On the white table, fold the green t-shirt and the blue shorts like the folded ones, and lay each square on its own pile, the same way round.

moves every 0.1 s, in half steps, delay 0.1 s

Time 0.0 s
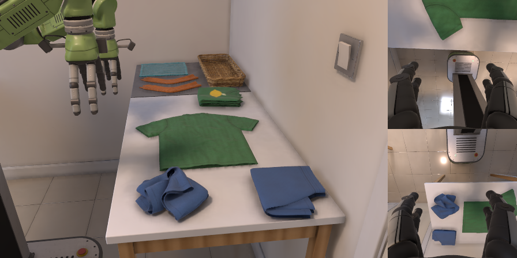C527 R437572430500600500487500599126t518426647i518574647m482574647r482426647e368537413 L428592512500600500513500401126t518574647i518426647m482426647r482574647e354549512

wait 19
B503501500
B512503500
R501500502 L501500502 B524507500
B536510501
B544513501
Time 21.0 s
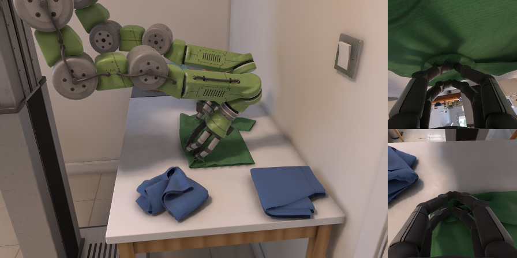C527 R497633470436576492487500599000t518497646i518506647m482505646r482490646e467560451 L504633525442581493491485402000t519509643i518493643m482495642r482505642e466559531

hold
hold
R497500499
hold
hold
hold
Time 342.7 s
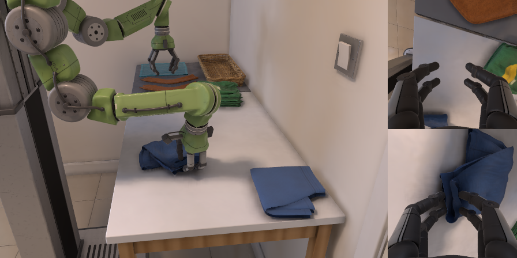C527 R495634455486593534465463586026t518479647i518521647m482521647r482480647e426574433 L465602585500600500594500535050t519533647i518467647m482467647r482533647e409552534

R510502486492500496500
R510502486492500496500
R508502487493500497500
R507502486493500497500
R507502486493500497500
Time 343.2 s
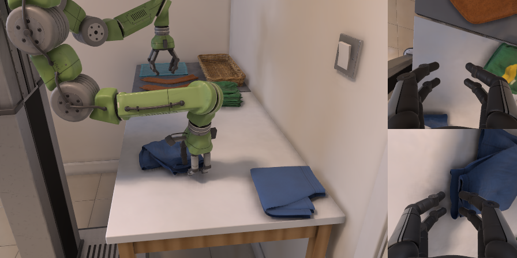C527 R498635451489596527464470588026t518479647i518521647m482521647r482480647e427573433 L465602585500600500594500535050t519533647i518467647m482467647r482533647e409552534

R507502486493500497500
R506502484493500497500
R506502484493500497500
R506502487493500497500
R506502487
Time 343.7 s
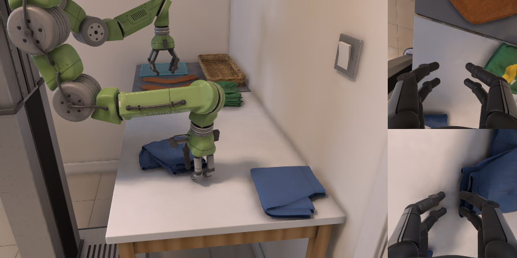C527 R500636447491597522463477590026t518479647i518521647m482521647r482480647e428573433 L465602585500600500594500535050t519533647i518467647m482467647r482533647e409552534

R504502488496500498500
R502500489493500497500
R500494493493500497500
R501490494493500497500
R501484494
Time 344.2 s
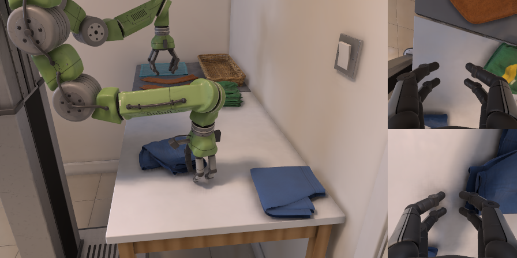C527 R501635444493598516463482591026t518479647i518521647m482521647r482480647e428573433 L465602585500600500594500535050t519533647i518467647m482467647r482533647e409552534

R499478496496500498500
R499472496493500497500
R501468497493500497500
R501464497496500498500
R499466498496500498500
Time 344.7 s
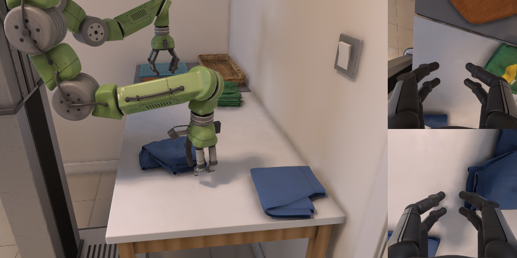C527 R502627443496599512462487592026t518479647i518521647m482521647r482480647e428573433 L465602585500600500594500535050t519533647i518467647m482467647r482533647e409552534

R499478498497500499500
hold
hold
hold
R494494509497500499500e494486502 Le499490498
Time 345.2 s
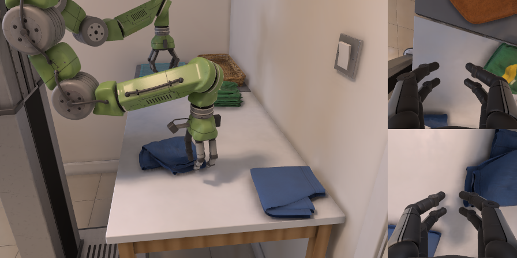C527 R502625443496599511462489592026t518479647i518521647m482521647r482480647e428572433 L465602585500600500594500535050t519533647i518467647m482467647r482533647e409552534

R489488517t500499500i500502500m500502500r500498500
R487486521496500498500t500498500
R486486522496500498500
R485482524496502498500t500497500i500503500m500503500r500497500
R484484527494502499500
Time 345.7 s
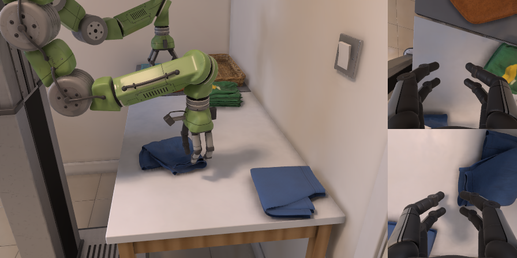C527 R499621448497600507463493593030t518477647i518523647m482523647r482477647e425570434 L465602585500600500594500535050t519533647i518467647m482467647r482533647e409551534

R486484529494500499500
R482486531496500498500
R481486532495502496500
R479488533493502497500
R477490534494500499500
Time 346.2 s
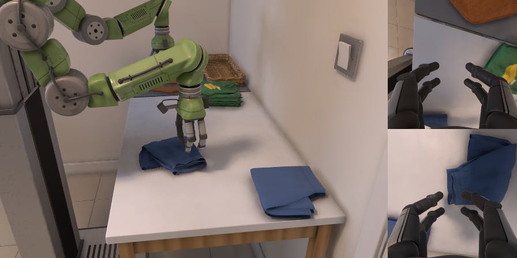C527 R494618457500600500464500593033t518475647i518525647m482525647r482476647e422570434 L465602585500600500594500535050t519533647i518467647m482467647r482533647e409551534

R478492536494500499500
R480496538493500497500
R476498540493500497500
R473500542493500497500
R471502546493500497500
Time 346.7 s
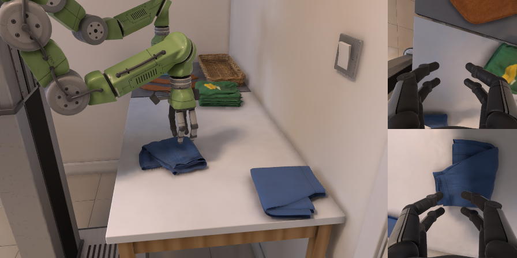C527 R489617466502600494464506593033t518475647i518525647m482525647r482476647e421570434 L465602585500600500594500535050t519533647i518467647m482467647r482533647e409551534

R468504550493500497500
R467506551493500497500
R467508548493500497500
R470510544493500497500
R475510538494500499500
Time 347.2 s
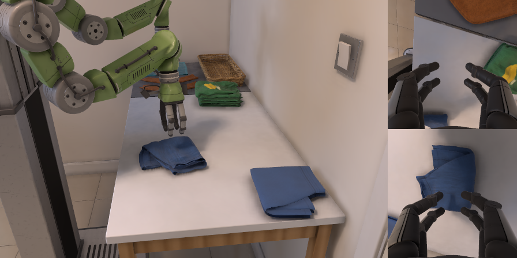C527 R481618480505599487464514592034t518475647i518525647m482525647r482476647e422570436 L465602585500600500594500535050t519533647i518467647m482467647r482533647e409551534

R479510533494500499500
R484512523495500496500
R488512515496500498500
R493516507497500499500
R497518502
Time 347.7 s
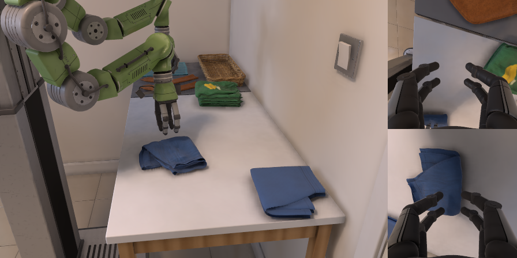C527 R476623487507598481465521591034t518475647i518525647m482525647r482476647e424571439 L465602585500600500594500535050t519533647i518467647m482467647r482533647e409551534

R498524497500500500500
R499530496
R499532496
R499532498
R498530497
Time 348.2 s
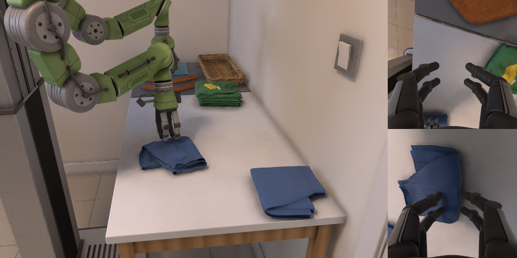C527 R476631487507598480465521591034t518475647i518525647m482525647r482476647e424572439 L465602585500600500594500535050t519533647i518467647m482467647r482533647e409551534

R498526497
R499514498
R499504498
hold
Rr500499500
hold
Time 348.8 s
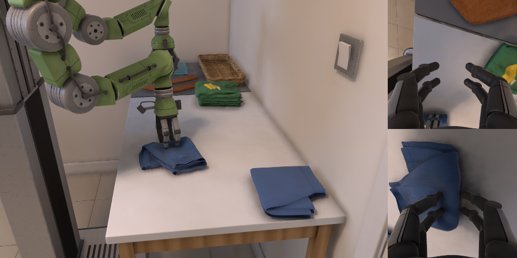C527 R476635487507598480465521591033t518475647i518525647m482525647r482475647e424572439 L465602585500600500594500535050t519533647i518467647m482467647r482533647e409551534

R499500498t500500499r500499499
R499502498
R499504498
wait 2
R498502497
Rr500500501
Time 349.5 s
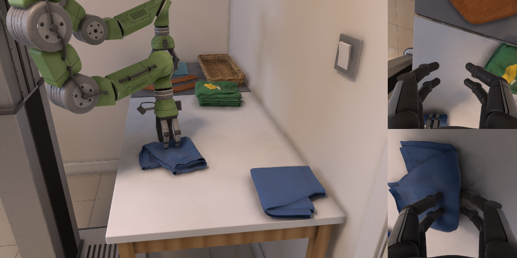C527 R476635486507598481465521591033t518475646i518525647m482525647r482475646e424572439 L465602585500600500594500535050t519533647i518467647m482467647r482533647e409551534

hold
R499502498
hold
R499502498
hold
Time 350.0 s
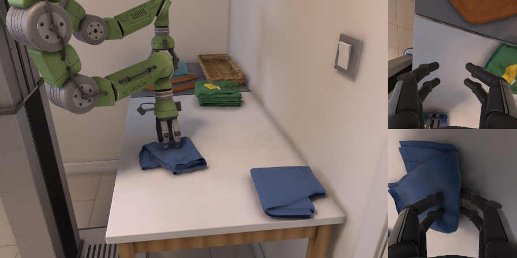C527 R476636486507598480465521591033t518475646i518525647m482525647r482475647e423572439 L465602585500600500594500535050t519533647i518467647m482467647r482533647e409551534

R499502498
R501502497t500499501
R499502496
R498502497
Rr500499500
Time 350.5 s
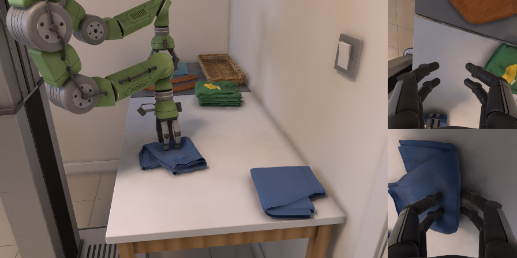C527 R476636486507598480465521591034t518475647i518525647m482525647r482475647e423572438 L465602585500600500594500535050t519533647i518467647m482467647r482533647e409551534

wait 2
R499502498t500504499i500495499m500495499r500504499
R499502496499500498500t500509497i500487496m500487496r500512497
R501502494t500518494i500476491m500476491r500524492
R499502496497500499500t500525489i500467483m500467483r500534484
R499502496496500498500t500523489i500470483m500469483r500532483
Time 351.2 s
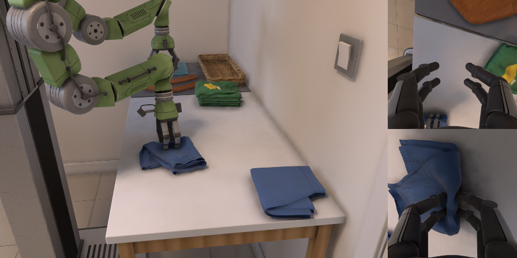C527 R477637485508597479465522591005t518488643i518509642m482510642r482488643e423572439 L465602585500600500594500535050t519533647i518467647m482467647r482533647e409551534

R499502496496500498500t500515493i500480490m500478489r500523489
R499502496494500499500t500514495i500481492m500480491r500521491
R499502496494500499500t500513495i500482492
R499504496494500499500t500520491i500473485m500472485r500529484
R500504493493500497500t500521489i500472483m500471483r500530483
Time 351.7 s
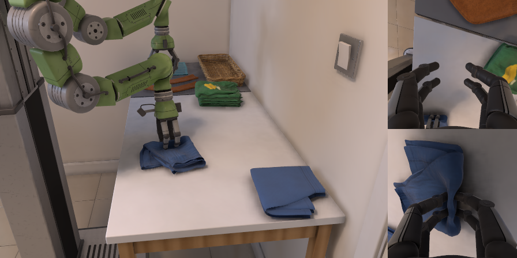C527 R477637485510596474466527590004t518489644i518508642m482510643r482489643e424572440 L465602585500600500594500535050t519533647i518467647m482467647r482533647e409551534

R500504493493500497500t500522488i500470481m500469481r500532481
R500502493493500497500t500523488i500469481m500468481r500533480
R500502493493500497500
R499502496492500496500
R499504496491500497500t500523487
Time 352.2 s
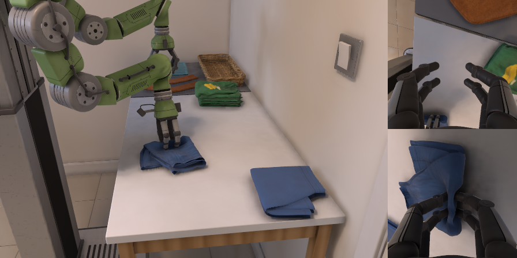C527 R477636484512594469467534588003t518489644i518508643m482509643r482489643e425572441 L465602585500600500594500535050t519533647i518467647m482467647r482533647e409551534

R499504496492500498500i500468480m500468480r500534479
R498504497492500498500
R498504497491500497500
R499504498492500496500
hold
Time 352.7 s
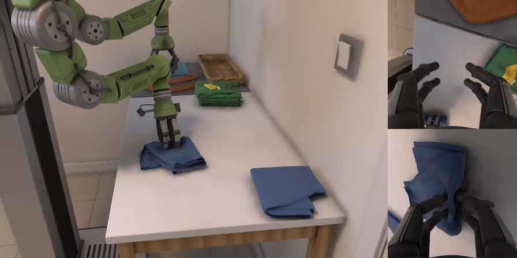C527 R477636484515591461468542585003t518489644i518508642m482508643r482488644e426571444 L465602585500600500594500535050t519533647i518467647m482467647r482533647e409551534

R499504496
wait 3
R499502496
hold
hold
R499490496
R501482490501498502500
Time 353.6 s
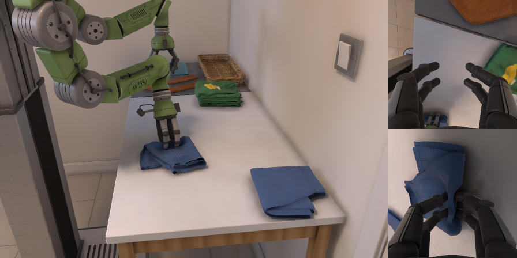C527 R477636484515590460468543585003t518489644i518508643m482508643r482488644e426571444 L465603585500600500594500535050t519533647i518467647m482467647r482533647e409551534

R502476489503498501500
R502472489503498501500
R502470492
R503470491501498502500
R503468491
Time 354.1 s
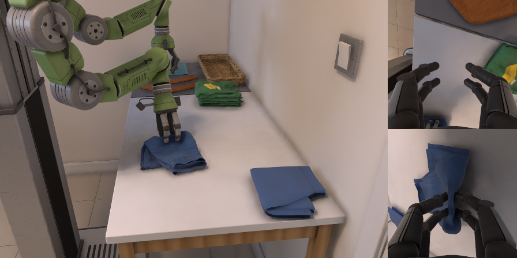C527 R478628481515592463466540585003t518489644i518508643m482508643r482488644e425571442 L465602585500600500594500535050t519533647i518467647m482467647r482533647e409551534

R504468488503498501500
R506468487
R506466487
R507466486501498502500
R507464486
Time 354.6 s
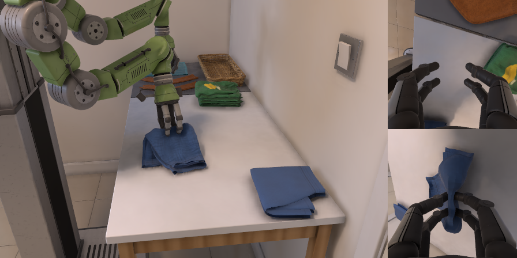C527 R480619478515593465464538585003t518489644i518508643m482509643r482488644e424570440 L465602585500600500594500535050t519533647i518467647m482467647r482533647e409551534

R509464484503494501500
R511464483503490501500
R511462481501490502500
R513460479502488503500
R516458480504488502500
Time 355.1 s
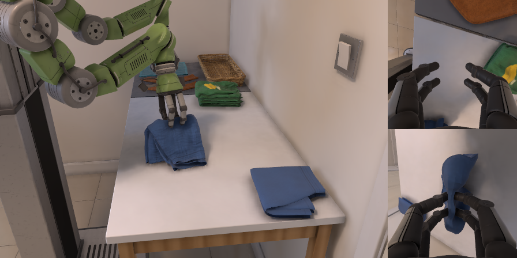C527 R483610474516594468457535583003t518489644i518508643m482509643r482489644e423568438 L465602585500600500594500535050t519533647i518467647m482467647r482533647e409551534

R517458479503488501500
R519458478501486502500
R519458475502486503500
R521460474504488502500
R524462474503488501500
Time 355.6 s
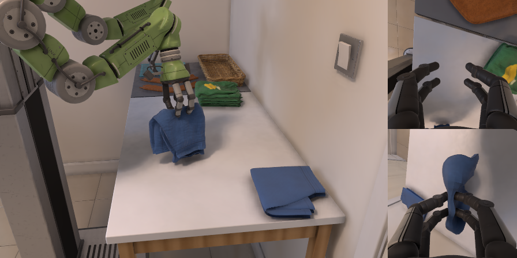C527 R489599469517595474447531579003t519489644i518508643m482509643r482489644e423564437 L465602585500600500594500535050t519533647i518467647m482467647r482533647e409551534

R525464473503486501500
R525468473503484501500
R525474473501484502500
R527478472501486502500
R529480471501484502500
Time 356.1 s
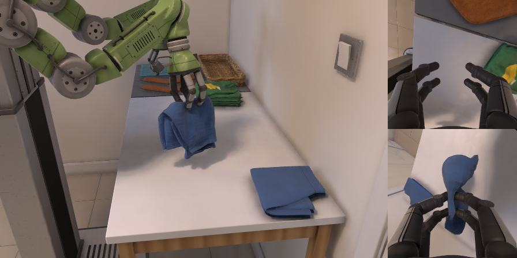C527 R497590461518596480435527571003t519489644i518508643m482508643r482489644e426560437 L465602585500600500594500535050t519533647i518467647m482467647r482533647e409551534

R532482472500480500500
R533484471499480498500
R535484467499480498500
R537484466500480500500
R538486467500480500500
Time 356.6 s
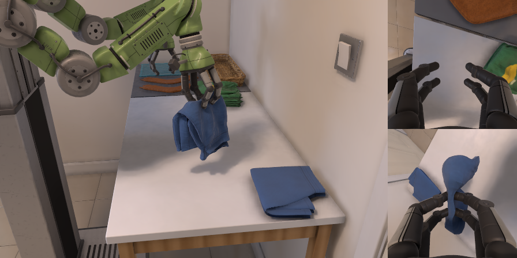C527 R506586454521596483424527559003t519489644i518508643m482508643r482489644e429560437 L465602585500600500594500535050t519533647i518467647m482467647r482533647e409551534

R540488466499480498500
R541488468499480498500
R541486468502482499500
R542488469502482499500
R542490469499480498500
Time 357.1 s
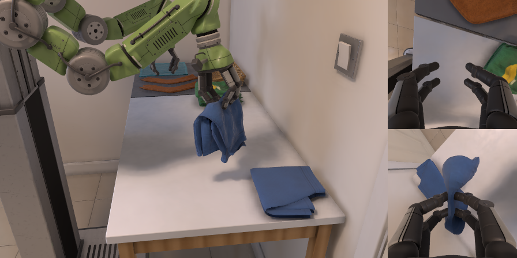C527 R518583445524596488414526544003t519489644i518508643m482508643r482489644e436558437 L465602585500600500594500535050t519533647i518467647m482467647r482533647e409551534

R543492471499480498500
R542492472499480498500
R541492475499482498500
R540496478500482500500
R540496478499482498500
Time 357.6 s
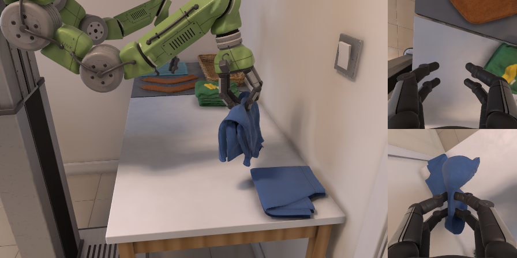C527 R532582438526596493407527526003t519489644i518508643m482508643r482489644e447556435 L465602585500600500594500535050t519533647i518467647m482467647r482533647e409551533

R539496479501484497500
R538498482499486496500
R538498484499488496500
R536500486499490496500
R536498486500488493500
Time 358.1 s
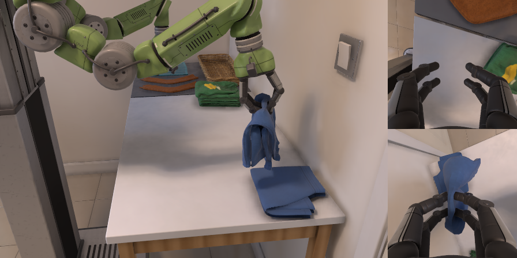C527 R544582433529596496405529514003t519489644i518508643m482508643r482489644e456554434 L465602585500600500594500535050t519533647i518467647m482467647r482533647e409551533

R534498487501488494500
R534500487499490496500
R535500488499490496500
R534500489499490496500
R532500491499490496500
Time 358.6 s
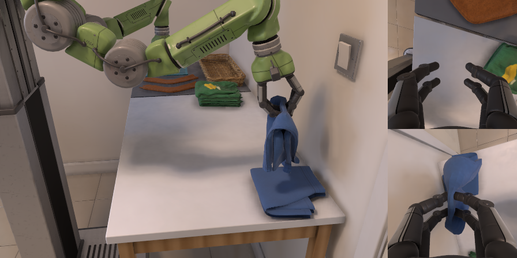C527 R554582430532595499405532505003t519489644i518508643m482508643r482489644e462552432 L465602585500600500594500535050t519533647i518467647m482467647r482533647e409551533

R531500492499490496500
R531500492499490496500
R529500493499492496500
R526502492499492496500
R526502492499492496500
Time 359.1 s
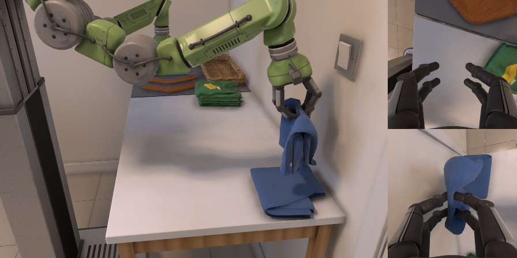C527 R563583428535594501406535497003t519489644i518508643m482508643r482489644e468549430 L465602585500600500594500535050t519533647i518467647m482467647r482533647e409551533

R526502495501492497500
R524500496501494497500
R519500497499494496500
R511500498
Re500478500
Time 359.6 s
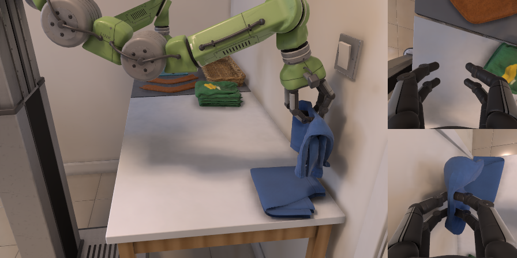C527 R569584427537593504407537492003t519489644i518508643m482508643r482489644e472547429 L465602585500600500594500535050t519533647i518467647m482467647r482533647e409551533

hold
hold
Re500484500
Re500482500
hold
